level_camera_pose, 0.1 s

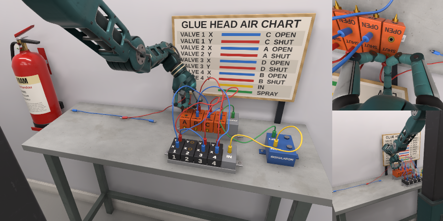R 67 443 815, 14 99 8, -80 7 60, 6, tips 0 -14 137, 5 3 129, -13 7 136. Base. Camera 534, -3 48 87, 100 5 0
R517611454514599508420507560006t500500500i500500500m500500500 B500500500

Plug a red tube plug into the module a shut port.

R517612454513599507420506560000t500514490i487493495m516491487
